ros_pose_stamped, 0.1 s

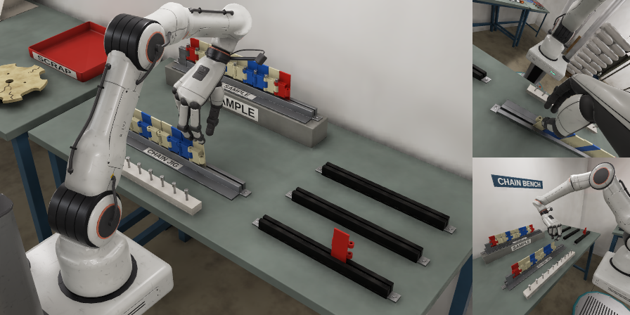R 524 111 143, -2 0 -100, -100 3 2, 21, tips 21 45 177, 34 87 178, 9 88 178, -14 57 85, -31 57 77. Base. Camera -471 -874 1097, 60 53 -60, 65 -76 -2
pose: {position: {x: 0.5235, y: 0.1114, z: 0.1433}, orientation: {x: 0.695, y: -0.719, z: -0.009, w: 0.006}}
gripper: {position: 0.0214}
thumb: {thumb_x: 0.0214, thumb_y: 0.0449, thumb_z: 0.1770}
index: {index_x: 0.0340, index_y: 0.0872, index_z: 0.1782}
middle: {middle_x: 0.0088, middle_y: 0.0879, middle_z: 0.1784}
ring: {ring_x: -0.0138, ring_y: 0.0572, ring_z: 0.0853}
little: {little_x: -0.0315, little_y: 0.0575, little_z: 0.0767}
base: {forward: 0.0000, left: 0.0000, turn_left: 0.000}

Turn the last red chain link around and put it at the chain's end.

pose: {position: {x: 0.5168, y: 0.0669, z: 0.1505}, orientation: {x: 0.695, y: -0.719, z: -0.010, w: 0.009}}
gripper: {position: 0.0221}
thumb: {thumb_x: 0.0216, thumb_y: 0.0437, thumb_z: 0.1770}
index: {index_x: 0.0340, index_y: 0.0876, index_z: 0.1783}
middle: {middle_x: 0.0088, middle_y: 0.0886, middle_z: 0.1784}
ring: {ring_x: -0.0138, ring_y: 0.0569, ring_z: 0.0882}
little: {little_x: -0.0295, little_y: 0.0545, little_z: 0.0817}
base: {forward: -0.0001, left: 0.0000, turn_left: 0.001}
